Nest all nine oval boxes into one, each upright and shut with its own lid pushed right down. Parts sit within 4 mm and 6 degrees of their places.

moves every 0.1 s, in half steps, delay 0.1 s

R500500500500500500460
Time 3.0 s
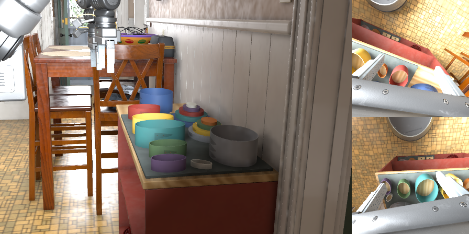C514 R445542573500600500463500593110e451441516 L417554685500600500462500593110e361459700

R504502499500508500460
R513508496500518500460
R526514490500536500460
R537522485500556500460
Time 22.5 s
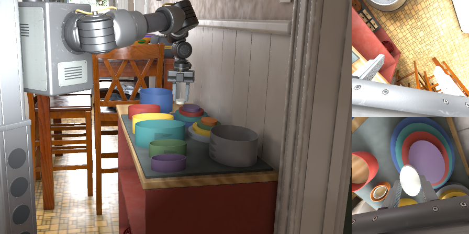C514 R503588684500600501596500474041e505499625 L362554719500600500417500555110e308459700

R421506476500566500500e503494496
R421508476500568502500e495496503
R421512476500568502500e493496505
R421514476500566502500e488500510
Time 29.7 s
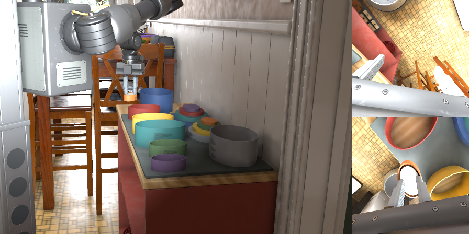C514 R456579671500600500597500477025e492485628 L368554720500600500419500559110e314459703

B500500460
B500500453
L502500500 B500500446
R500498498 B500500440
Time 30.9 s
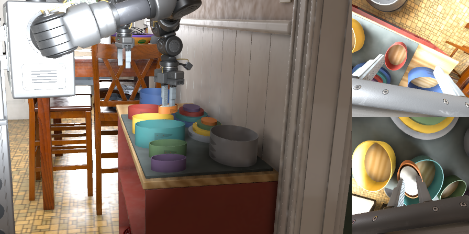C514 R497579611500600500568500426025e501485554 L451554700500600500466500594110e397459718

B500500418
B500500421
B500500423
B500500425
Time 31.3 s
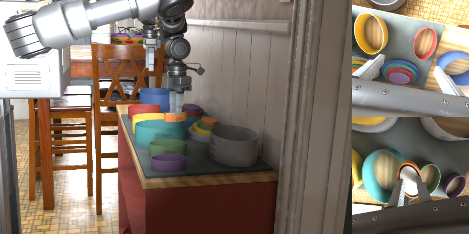C514 R502579581500600500548500412025e492485525 L479554679500600500490500600110e430459709

B500500430
B500500437
B500500441
B500500447
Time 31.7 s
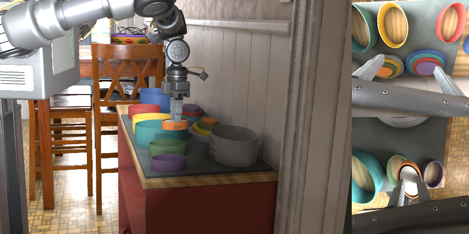C514 R500579557500600500530500404025e480485504 L498554657500600500510500599110e456459696

B500500455
L498500502 B500500462
R500500502 B500500470
B500500477
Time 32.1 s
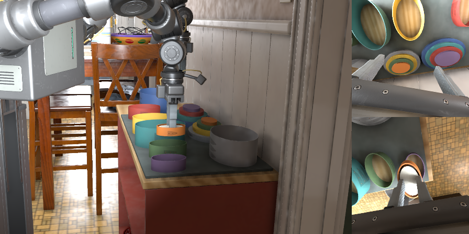C514 R497579542500600500518500402025e470485492 L506554642500600500522500598110e470459686

L500500502 B500500486
R500498502 L499500504 B500500494
hold
hold
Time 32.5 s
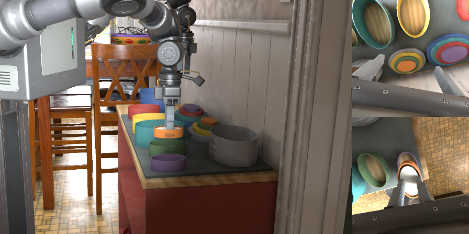C514 R496579539500600500515500401025e468485490 L508554639500600500525500597110e472459684

R500500502
hold
hold
hold
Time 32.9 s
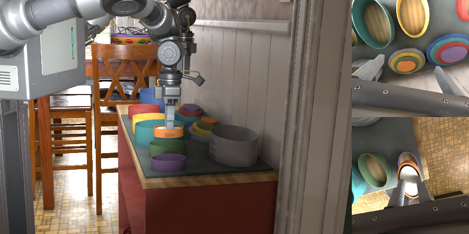C514 R496579540500600500515500401025e468485490 L508554639500600500525500597110e472459684

hold
R500518502
R501538504
R501562504
R503578507
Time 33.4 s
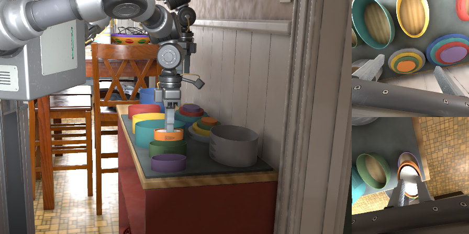C514 R496583540500600500515500401025e469488491 L508554639500600500524500597110e472459684

R501582504
R500574502
R500560500
R500544502
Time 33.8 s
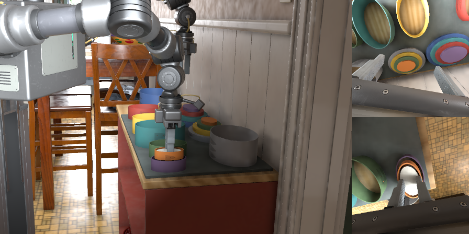C514 R496600541500600500515500401025e473502494 L508554639500600500524500597110e472459684

R500524500
hold
hold
hold
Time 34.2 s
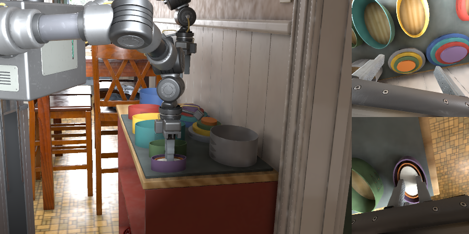C514 R496605541500600500515500401025e473504494 L508554639500600500525500597110e472459684

R500500500500498500490
hold
R500500500500500500500
hold
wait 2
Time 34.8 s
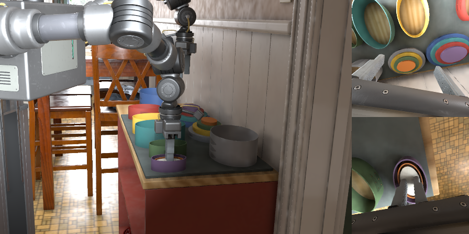C514 R497605541500600500516500401015e473504494 L508554639500600500525500597110e472459684

hold
L499498504
L503496508500498498500
L504492517
L505490523499496496500
L506488529497496495500e474496523
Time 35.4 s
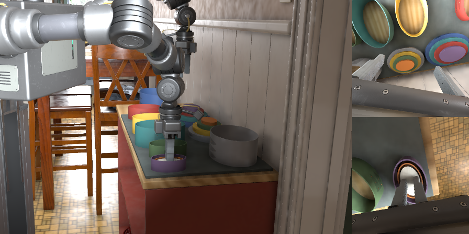C514 R497605541500600500516500401015e473504494 L508553642501600500524500597110e470459687

L505486537497494493500e470494526
L506484541499494494500e465494529
L503484547497492492500e463500535
L503484551497492492500e458502538
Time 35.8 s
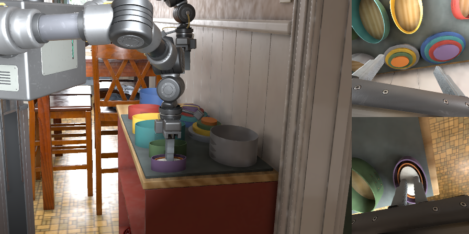C514 R497605541500600500516500401015e473504494 L509551648505600498520501598110e465458691

L502484555495492491500e453506544
L499486559493492493500e449510545
L497490560493492493500e449516547
L494494558493492491500e446522549
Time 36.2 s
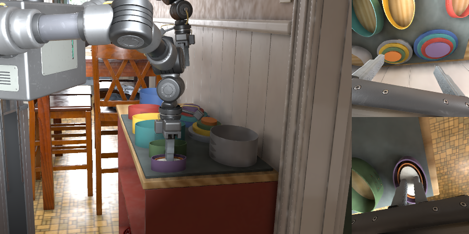C514 R497605541500600500516500401015e473504494 L510547661511599494514504599110e453461702

L492498555491494491500e446530551
L490504553489494492500e446536551
L489510549487496492500e449544547
L488518541487496492500e453552548
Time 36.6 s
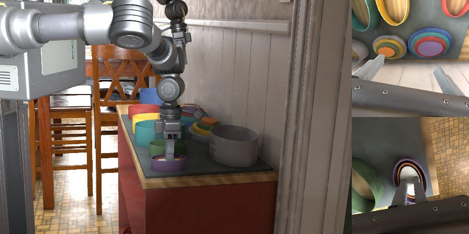C514 R497605541500600500516500401015e473504494 L508548672518598487510511599110e442468713

L489524533485500494500e459560545
L491530523485502494500
L494536511485504494500
L496540497483508493500e479574531
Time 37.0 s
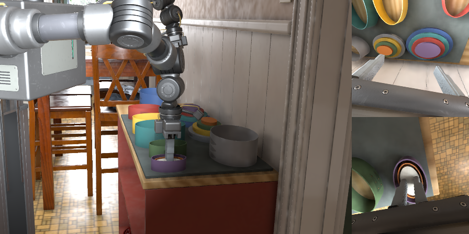C514 R497605541500600500516500401015e473504494 L506552678522595478511520597110e435478720

L500542486483512493500e490580527
L504544474483514493500e501584520
L508542461485516494500e512580514
L512540449485520494500e523580507
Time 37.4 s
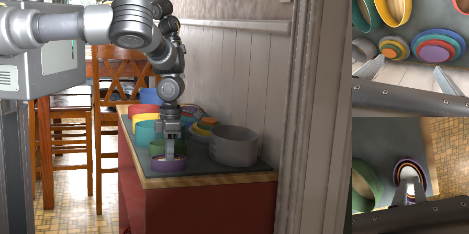C514 R496605541500600500516500401015e473504494 L506560676524590465519531593110e433494726

L515536438487524492500e534576501
L518532430489528492500e544568492
L522526422489530490500e551562485
L522520418492532489500
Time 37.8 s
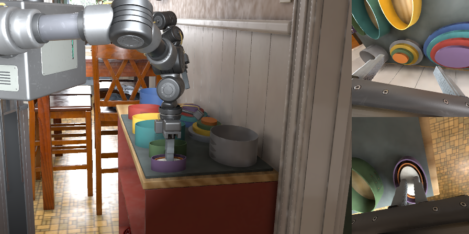C514 R497605541500600500516500401015e473504494 L509568664522585452536538585110e439509726

L523510414496534487500e566548475
L523504414498536488500e569518470
L523496412502538486500e574500464
L516496415504538486500e572496462
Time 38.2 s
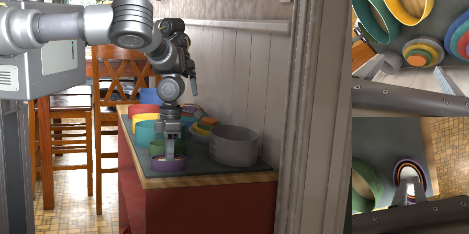C514 R497604541500600500516500401015e473504494 L514571645515581444561538570110e456518719

L508498428508536489500e568492462
L501500441511534494500e567484459
L496504455517534496500e563470457
L493504465519532497500e557466458
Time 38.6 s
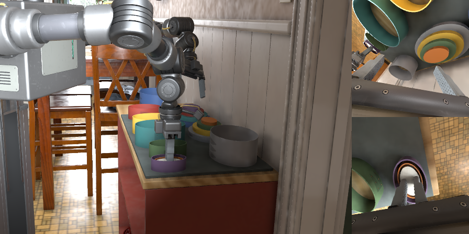C514 R497605541500600500516500401015e473504494 L516571631506584446579529554110e470515710

L493500477521530497500e549458459
L494496485523528497500e545450458
L499494496525526498500e541446457
L501488504525522498500e532442462
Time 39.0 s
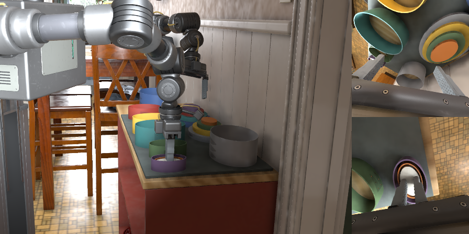C514 R497605541500600500516500401015e473504494 L515571627499590457589521541110e477508704

L503486510525520496500e526442463
L504484517525518496500e519444468
L505482521523516495500e515448468
L507480523523512495500e510448471
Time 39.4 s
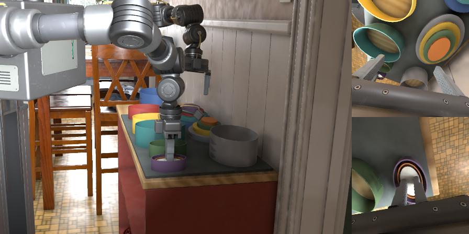C514 R497605541500600500516500401015e473504494 L515568629496597476595511530110e483494695

L508478525521510495500e506448473
L508478525519508497500e504454474
L506478525517506496500e502458476
L507480523515506496500e499462482
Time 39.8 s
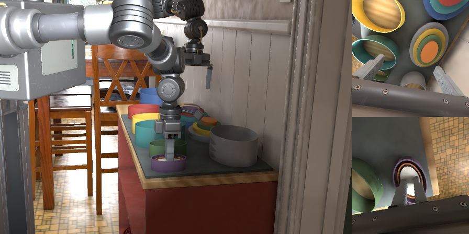C514 R497605541500600500516500401015e473504494 L517564634498599490597505524110e484485690

L505482521512504498500e498468484
L504486517510502497500e500478486
L502490512508502497500e499482490
L503492508506502499500
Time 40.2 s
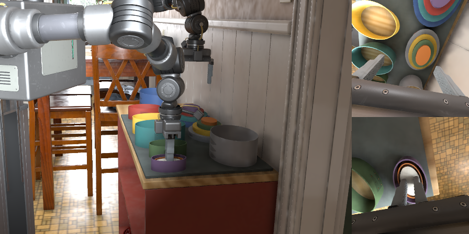C514 R497605541500600500516500401015e473504494 L518560638500600498598501522110e483479688

hold
hold
hold
R500480500 L502512498500500500460e501496496
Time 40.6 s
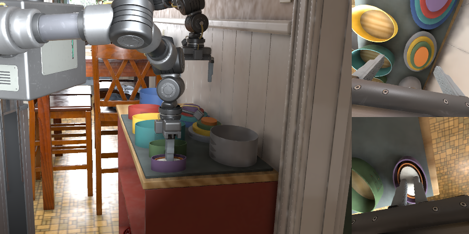C514 R497605541500600500516500401015e473504494 L519560639500600500598500521110e483479687

R497460495 L508526497500500500460e503494490
R487440478 L519548493500500500460e517510482
R474434454 L532566489500500500473e530530476
R462440430 L541578486e536546473
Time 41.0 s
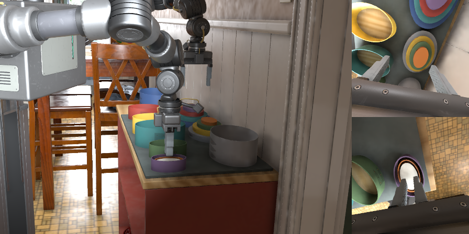C514 R495596538500600500516500401015e471496488 L521567638500600500598500521075e487481683

R452452412e462452412 L545580484e537552471
R447458405e453456404 L543580484e535550469
R445458403e447460403 L538574487
R444458403e441464406 L530558490
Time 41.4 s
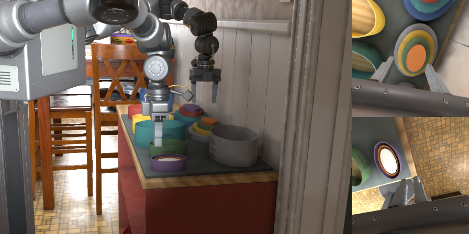C514 R487587524501600500516500401015e464489474 L529581636499600500598501521069e492488678

R444458403 L521536493
R445458403 L511518496
R445458405
R445458403
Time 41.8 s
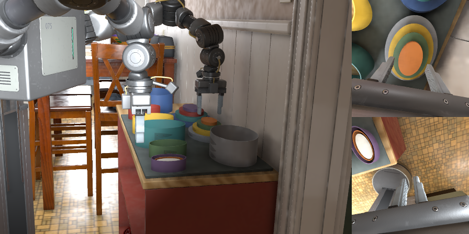C514 R474577502500600500516500401015e447481450 L534590634499600500598501521069e496494674

R445458403e404476421
R445458405e400478427
R448460412e400486435
R460468429e420494452
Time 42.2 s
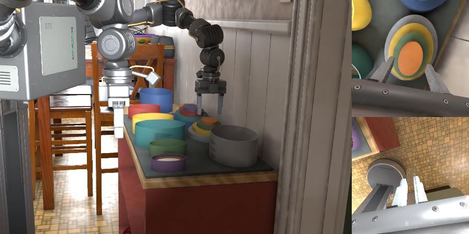C514 R465570484500600500516500401015e431477438 L534590634499600500598501521069e496494674

R473480450e446498470
R488490474
hold
hold
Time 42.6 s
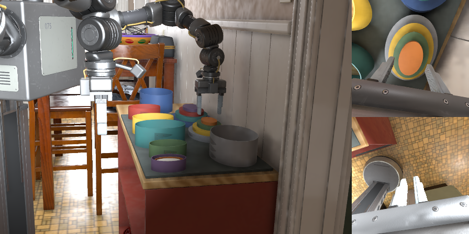C514 R458565473500600500516500401015e419477431 L533590634500600500598500521069e496494674

hold
hold
L498512500
L498524498500500498500
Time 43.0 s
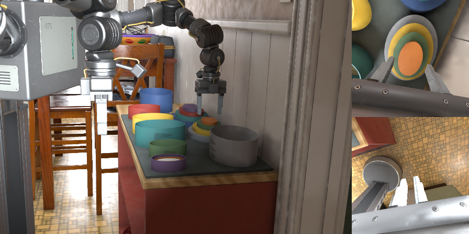C514 R458565474500600500516500401015e419477431 L534590634500600500598500521069e496494674

L500532500
L502526500
L500516500
hold
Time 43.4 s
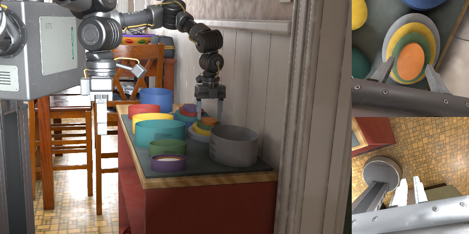C514 R458565474500600500516500401015e419477431 L534596634500600500598500521069e497497674

hold
L500498500500500500477
hold
hold
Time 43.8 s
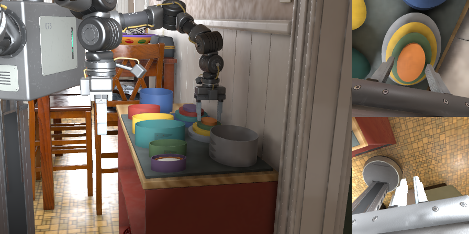C514 R458565474500600500516500401015e419477431 L533596634500600500598500521067e497497674

hold
hold
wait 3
L497484495500502500500
L494470485500508500500
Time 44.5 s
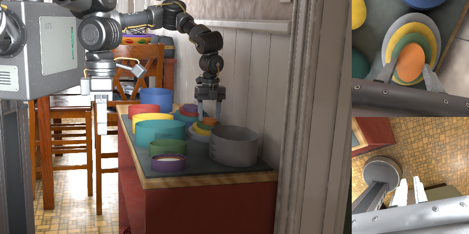C514 R458565474500600500516500401015e419477431 L534596634500600500598500521057e497497674

L484460459500520500500
L472462431502534500500
L465466410502544500500
L460472403500548500500e515470438
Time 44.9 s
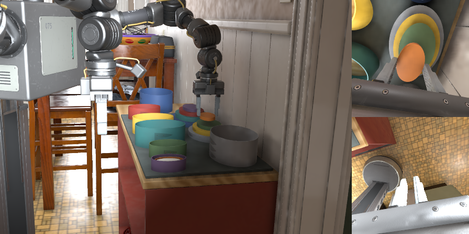C514 R458565474500600500516500401015e419477431 L531589626501600500600499508057e497493670

L458478401500550502500e514470431
L458482401500550502500e515478425
L460490399500550502500e514486421
L461494397500550500500e512488417
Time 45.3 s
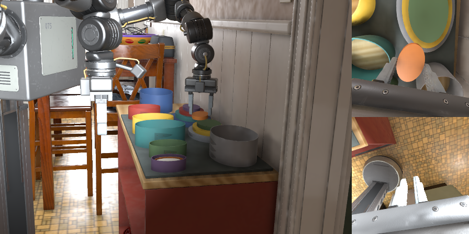C514 R458565473500600500516500401015e419477431 L522584606500600501596500473057e501487656

L459500397500552500500e509492412
L459502397500552500500e505494408
L458512399500550500500e503502408
L460516399498550500500e500508405
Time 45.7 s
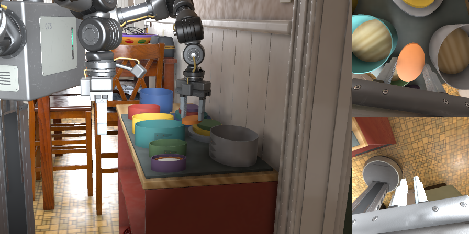C514 R458565473500600500516500401015e419477431 L514584585500600501580500440057e502486638

L460524401498550502500e496514404
L460526401500550502500
L460528401500548500500
L462528401498548498500
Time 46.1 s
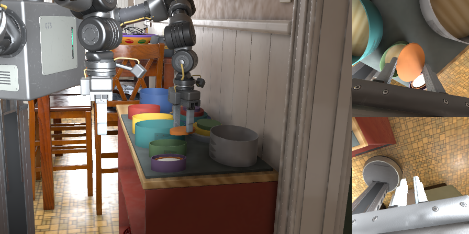C514 R458565474500600500516500401015e419477431 L506588565500600501554501416057e502488618

L463528406498548500500
L466528416500542500500
L474524440500530500500
L485520465498518500500
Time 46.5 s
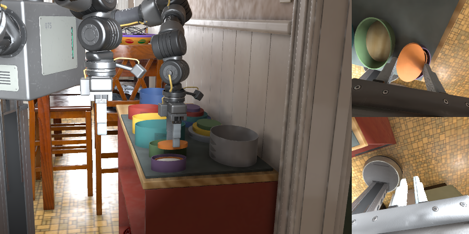C514 R458565473500600500516500401015e419477431 L497595544500600501522501402057e496494595

L496514487
R500498502 L500512500
L502510502
L500506502
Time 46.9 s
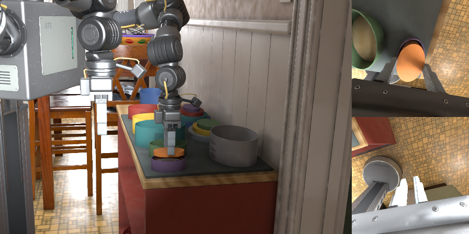C514 R458565474500600500516500401015e419477431 L496598541500600500516500401057e496496594

hold
L500500500
hold
hold
hold
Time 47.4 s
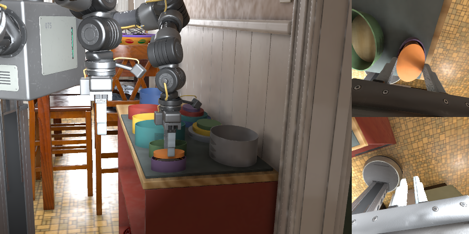C514 R458565473500600500516500401015e419477431 L496598541500600500517500401057e496496594

L500508500e497496495
L500514500e497504493
L500518500
L500516502
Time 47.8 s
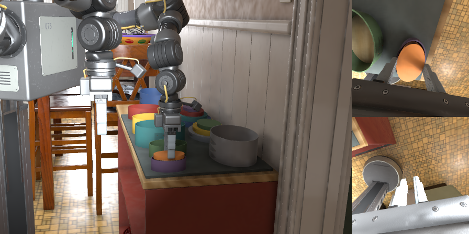C514 R458565473500600500516500401015e419477431 L496600541500600500517500401057e495496593

L500510502
hold
hold
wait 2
L500500500500498500510
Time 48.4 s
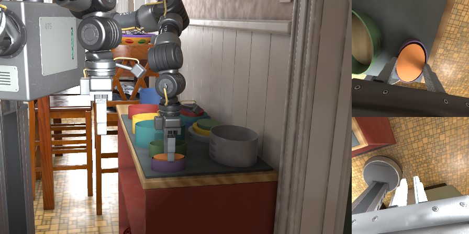C514 R458565473500600500516500401015e419477431 L496602541500600500517500401057e495498593

L500500500500498500506
hold
hold
hold
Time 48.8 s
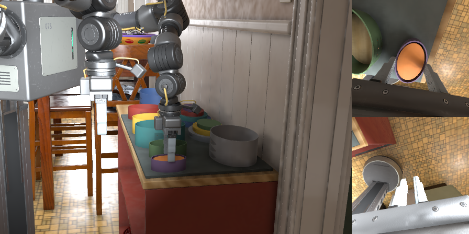C514 R458565473500600500516500401015e419477431 L496602541500600500518500402063e495498593

hold
hold
hold
L500498500500500500469
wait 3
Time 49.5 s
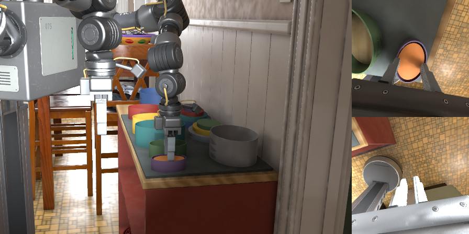C514 R458565473500600500516500401015e419477431 L496602541500600500518500402039e495498593

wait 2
L500502500500502500500
L498504500
L498506500
L500506500
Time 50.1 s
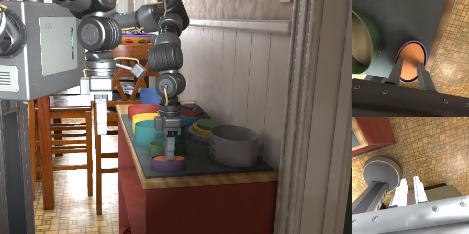C514 R458565473500600500516500401015e419477431 L496603541500600500517500401032e495499593

L500504500500500500514
L500500500
L498498500
hold
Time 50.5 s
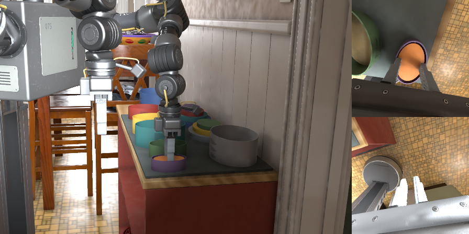C514 R458565473500600500516500401015e419477431 L496603541500600500517500401041e495499593

L500498500
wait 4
L500482502
L499464506
L499438518
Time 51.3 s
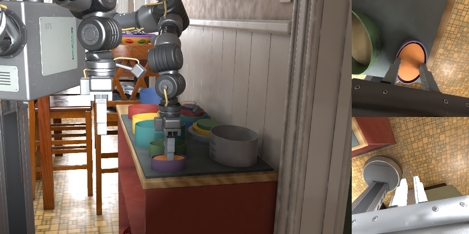C514 R458565473500600500516500401015e419477431 L496602541500600500517500401041e495498593

L497426536
L497438560500498500500
L496466582500496500500e517460575
L498490599502494500500
